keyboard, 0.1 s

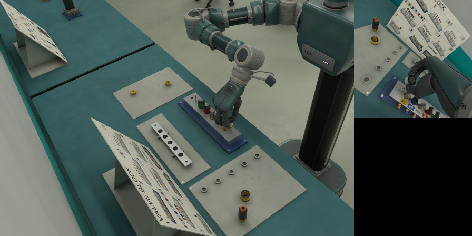R 92 804 760, 0 100 -1, -77 0 -64, 20, tips 15 28 124, 25 63 125, 6 62 125, -10 43 56, -22 42 51. Base. Camera 1733, -8 71 70, 99 11 0

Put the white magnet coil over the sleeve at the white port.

> a10 f1 w20 e1 x15
